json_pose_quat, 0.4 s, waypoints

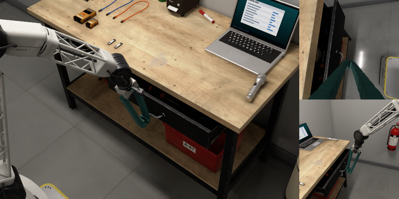R 704 -180 31, 26 0 -96, -96 1 -26, 0. Camera -112 -1041 1383, 50 49 -72, 66 -75 -5
{"arm": {"position": [0.704, -0.180, 0.031], "rotation": [0.092, -0.698, 0.703, -0.095], "gripper": 0.000}}

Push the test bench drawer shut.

{"arm": {"position": [0.796, -0.181, 0.026], "rotation": [0.145, -0.690, 0.695, -0.143]}}
